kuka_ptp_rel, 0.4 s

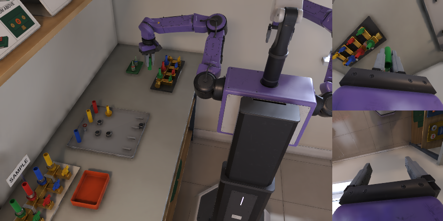R joints 136 10 54 68 106 107 -171, 544 -59 291, 0 0 -100, 0 100 0, 94. L joints 122 -6 -83 104 87 -94 -23, 323 582 189, -1 1 -100, -67 74 1, 19. Torso joints 736. Base. Camera -910 156 1046, 71 19 -68, 26 -97 -1

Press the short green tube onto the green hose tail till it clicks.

R: PTP_REL {A1 0.00, A2 0.05, A3 0.03, A4 0.18, A5 0.01, A6 -0.14, A7 0.17}
L: PTP_REL {A1 -0.97, A2 -3.87, A3 4.13, A4 -3.01, A5 1.37, A6 -0.46, A7 15.43}
L: GRIP(0.4)
